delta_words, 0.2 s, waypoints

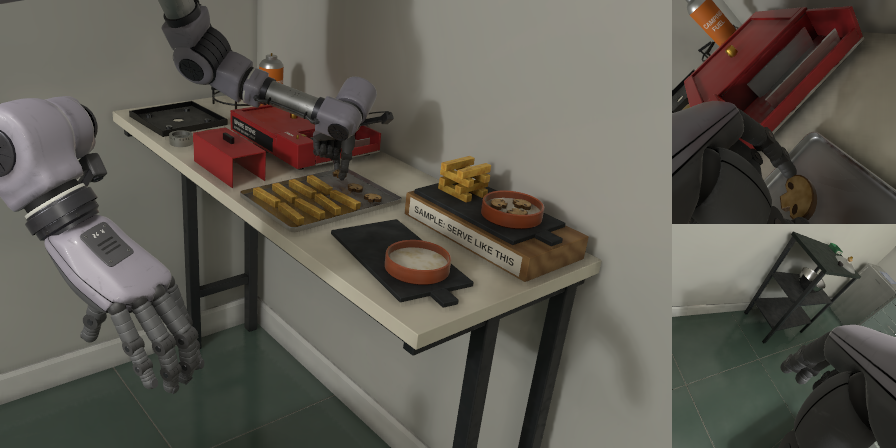R -170 434 595, 0 100 0, 92 0 -40, 96, tips 15 -12 123, 26 105 124, 5 106 125, -16 106 122, -40 102 103. L 38 618 1548, 0 100 0, 37 0 -93, 20, tips 15 -22 124, 23 -71 126, 5 -44 70, -11 -40 61, -27 -38 56. Base. Camera 652, 2 44 90, 100 -5 0

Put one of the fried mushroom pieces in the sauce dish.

R right 0 L right 17 up 15 near 49 cw 13 close 15t501494499i499505499m500500499r500500498l500500498 B500500500
